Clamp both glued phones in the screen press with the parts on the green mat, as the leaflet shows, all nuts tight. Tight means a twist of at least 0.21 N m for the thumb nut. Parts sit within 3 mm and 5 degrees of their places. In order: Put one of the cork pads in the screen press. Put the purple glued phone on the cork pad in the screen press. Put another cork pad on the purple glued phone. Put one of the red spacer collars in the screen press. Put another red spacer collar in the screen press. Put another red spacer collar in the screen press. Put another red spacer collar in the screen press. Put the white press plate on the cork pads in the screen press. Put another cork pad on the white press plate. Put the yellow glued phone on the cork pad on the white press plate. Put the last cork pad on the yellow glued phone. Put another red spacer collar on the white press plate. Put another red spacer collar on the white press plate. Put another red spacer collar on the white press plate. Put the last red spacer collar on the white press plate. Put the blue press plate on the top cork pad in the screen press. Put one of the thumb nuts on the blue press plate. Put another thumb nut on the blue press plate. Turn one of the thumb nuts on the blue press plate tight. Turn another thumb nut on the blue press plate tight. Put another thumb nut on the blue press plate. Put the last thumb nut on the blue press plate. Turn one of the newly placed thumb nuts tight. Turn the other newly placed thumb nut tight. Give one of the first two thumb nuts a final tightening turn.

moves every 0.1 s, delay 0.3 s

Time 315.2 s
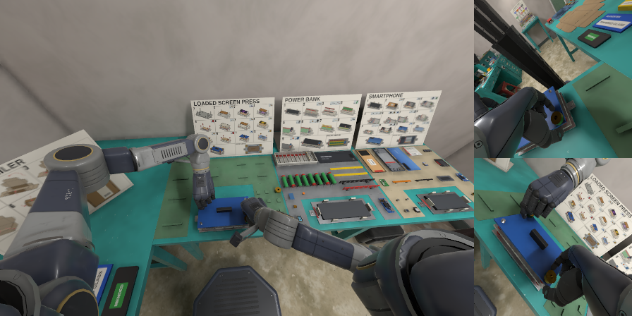C549 R514648303500600500461500592021t515521624i515572625m506544574r490540566l479539559e598619260 L469648321500600500486500599023t514479624i515426625m506456575r490460566l479461560e415571302

R500501499500458500500 L500500499500464499500
R500500499500455500500 L500500499500462499500e470505477
R500500499500457500500e520439543 L500500499500464500500
R500500500500464501500t500506500i500494500 L499500499500468500500t501494500i500504500
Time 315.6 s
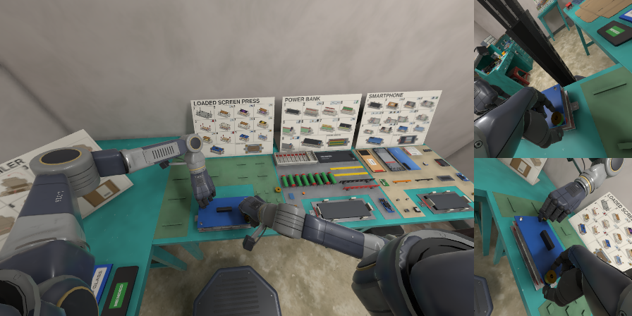C549 R514647303500600500431500573021t515521624i515572625m506544574r490540566l479539559e606611264 L469647321499600500458500591022t514479624i515428625m506456575r490460566l479461560e410571300

R500500500500474501500t500501500i500499500 L499501498501476500500t501490500
R499500500500484501500t501508499i501493499m500500499r500500498l500501499 L500501499501486500500t501495500i500504500
Rt501515496i502485496m500500497r500500497l500500498 L500501499500494500500t500501500i500504500
Rt502522494i503479494r500500497l501500497 Li500504500
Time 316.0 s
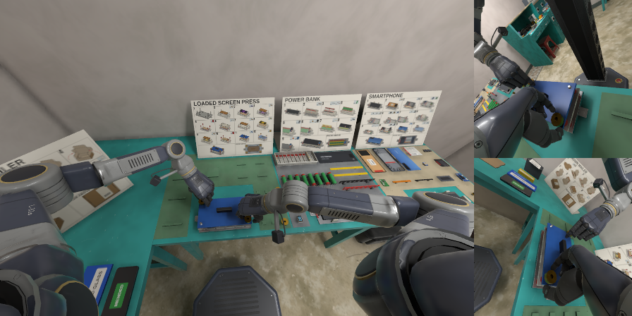C549 R514648303500600500402500522018t515524624i515570625m506544574r490540566l479539559e615587281 L469648321500600500418500558018t515476624i515430625m506456575r490460566l479461560e399573290

Rm500500497r500500497l501500497 Li500505500
R500500499500502500500t501520494i502482494m500500497r500500497 L499501499501503500500t501498500i500501500
R500500499500507500500i502481494m500500497r500500497l501500498 L499501499501508500500t501491498i501506498m500500499r500500499l500500499
R500500499500514500500m500500497r500500497l500500498 L499501499500515500500t502483496i502514496m500500497r500500497l500500497e511498512
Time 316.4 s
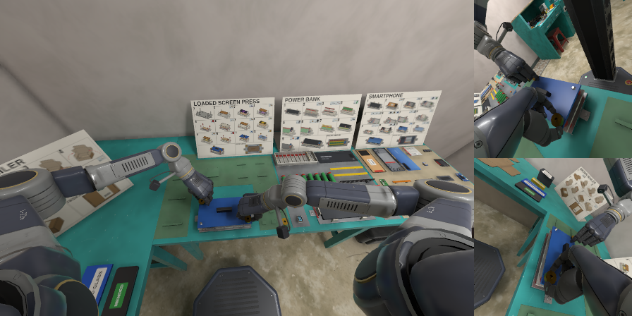C549 R514648303500600500401500512010t516529623i516565624m506544571r490540563l479539557e614581286 L469648321500600500413500550017t514476625i515433625m506456575r490460566l479461560e396573287

R500500499500521499500m500500497l500500498 L500501499500522500500t502477493i503520493l501500497
R501500499500525499500t503520494m500500497r500501497l500501498 L501500499500526501500m500500497r500500497
R501500500500527500500 L501500498500527501500t501478493i503519493m500500497r500500497l501499497e523498520
R501500500500527500500t507519494m500500497r500501498l500501498 L500500499500528500500m500500497
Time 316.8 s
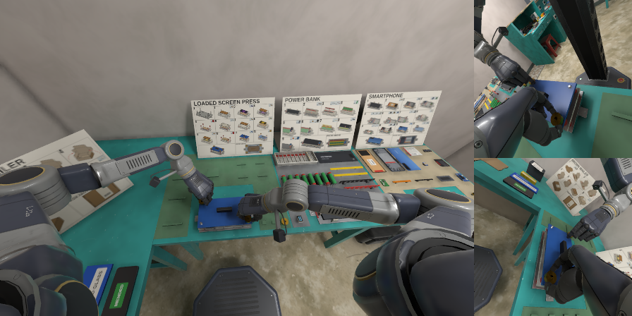C549 R514648303500600500404500528010t513529624i516564625m506544567r490540560l479539554e615585282 L469648321501600500422500563011t516473624i516437625m506456573r490460564l479461558e398573289

R500500499500527500500 L500500499500528500500t500478493m500500497r500500497l500500498e522495517
R501500500500527499500t511519494m500501498r499501499l500501499 L500500499501527501500m500500497r500500497l500500498
R501500500500527499500 L500500499501527501500
R501500500501526499500t514519494r500501499l500501499 L500501500500525500500t499479493m500500497r500499498l500499498
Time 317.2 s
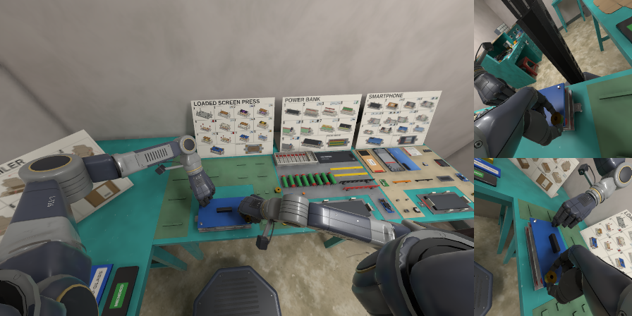C549 R514648303499600500423500563009t509530623i517564625m506544564r490541557l479540552e612601270 L469648321501600500454501589011t517472624i516437625m507456569r491460561l479460555e406573296

R498499497500521500500 L500501500500521500500e518497510
R497499496500514500500 L500500499501514500500t497480494m500500497r499499498
L500500499501507500500
Rt514518495r499501500 Lm500499498r499499499l500499499
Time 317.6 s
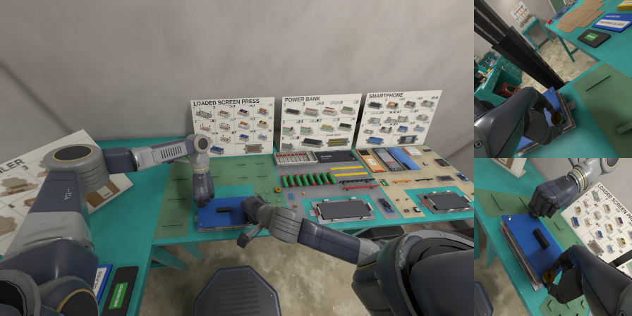C549 R514648304500600500453500588008t510531623i516563625m506545563r490542556l478541551e602615262 L469647320500600500491500600010t518471624i515436625m507456566r491460558l479460552e415571302

hold
hold
Rt509511497i501489497 Lt497488496i502513496
Rt501502500i500498500 Lt499498500i500502500
R496499496t500499500i500501500 Lt500501500i500499500
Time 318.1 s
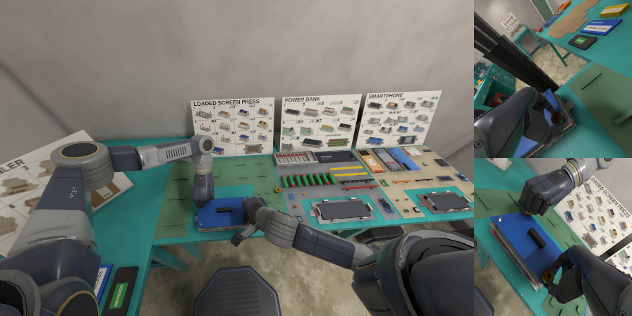C549 R515648304500600501461499592007t510532623i516563625m506545563r490543556l478541551e599618260 L469648320500600500501500600010t518471624i515436625m507455563r490459556l478459551e418570304

Rt501497500i500502500 Lt500502500i500498500
Rt502496500i500503500 L499500500t500503500i500497500
Rt503493500i500505500m500500502r500499501l500499501 Lt499506500i500495500m500501502r500501502l500501501
Rt505493501i500506500m500499506r500500502l501497503 Lt498505500i500493500m500502506r500502503l501502503
R499500499500500500500i499503500r501497504l500499504 Lt497503500i500493500m500502507r500501506l501502506
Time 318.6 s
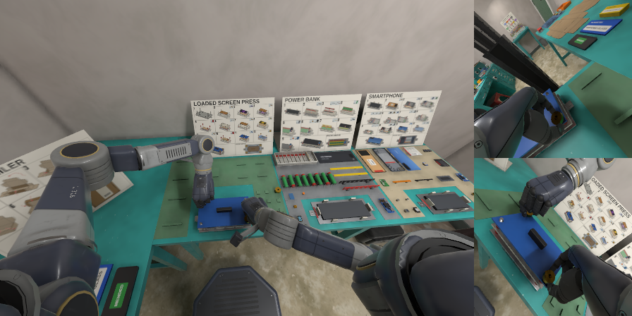C549 R514648303500600500461500592011t507529623i516566625m506545563r490543556l478541551e598618260 L469648320500600500501500600013t519473624i515434625m507455563r490459556l478459551e418570304

Rt503498501i499501500m500500506r500498506l501499503 Li500494501m500501507r500500504l500500504
R500498499t502500500m500500506r500499503l501500506 L500500498500498500500i500496501m499500506r500501503l500500502
R501489500500499500500r500500502 L500500498500490500500i500497501r500500502l500500502
R502480500500498500500t501500500r500500502 L500500499500479500500t499500500r500500502e487502493
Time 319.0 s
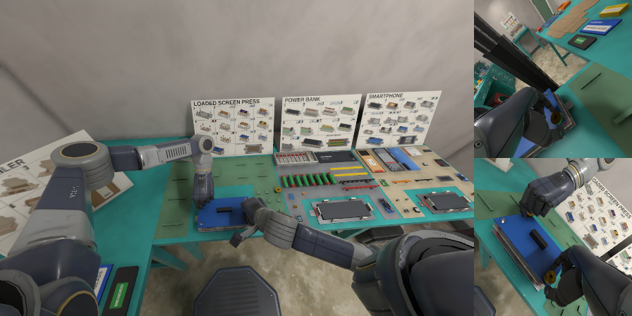C549 R514648303500600500461500592021t513522624i516572625m506544567r490542559l478539553e598618261 L469648321500600500501500600021t517478624i515428625m507457568r490460560l479461554e418570304

R504478502500493500500m500500502r500499503 L500500499500467500500r500500502
R508481505500488500500r500500502l500500501 L500500499501457500500r500500502l500500502e468506479
R511487507500485500500r500500502 L500500499501453500500i500501500
R513494508500483500500e524480499 L500501499500453500500r500499501e464505470
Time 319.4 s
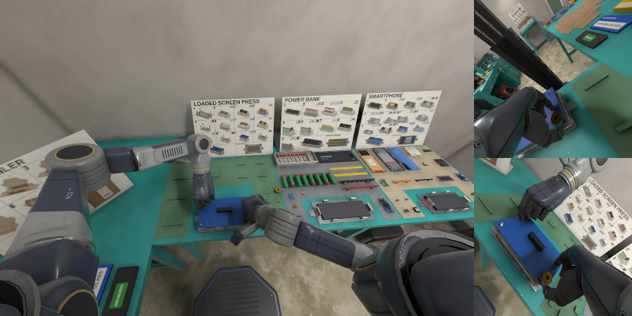C549 R514643303500600500460500592021t514522624i515572625m506544573r490540563l479539559e597619261 L469648321500600500484500599023t516478624i515425626m506457574r490460564l478461558e415571302

R514497509500482500500e525477498 L501501499500453499500l501500500
R514497509500482500500e524475499 L500500500501453499500i499501500
R513497509500482500500 L499500500501453500500
R513497509500481501500 L499501499501455500500t500496500i499505500e478488473
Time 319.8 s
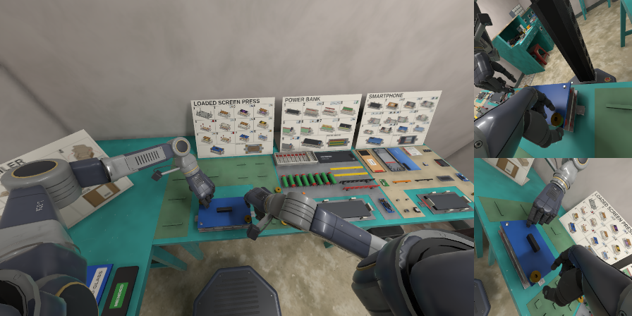C549 R519637306500600500441500580021t514521624i515572625m506543574r490540565l479539560e605613262 L469647320499600500425500567022t515479624i516425626m506457574r490460566l478461560e400573291

R513498509500481501500 L500501499501466499500t500495500i500512500
R514498509500482500500 L500501499500480499500i500508500
R514497509500482500500 L500501499500491500500t500501500i500508500
R513497509500482500500 L500501499t501496499i501504499
